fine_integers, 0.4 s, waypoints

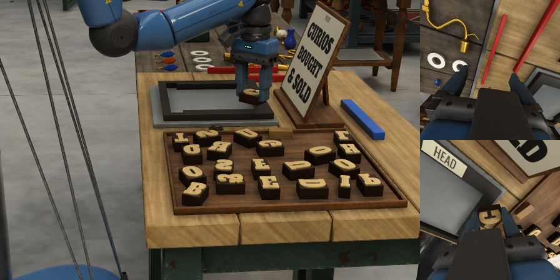R 490 -136 76, 0 -1 -100, 64 -77 1, 49. L 570 274 82, 0 0 -100, 0 -100 0, 94. Base. Camera 39 -1546 536, 23 90 -36, 97 -24 2
49036,-13618,7551,29481,10676,-28,4882,57028,27447,8175,-31412,0,8,9400,0,0,0

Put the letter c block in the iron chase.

47914,-8858,7237,24430,19694,35,3892,57011,27441,8188,-31414,0,2,9400,10,-7,-1
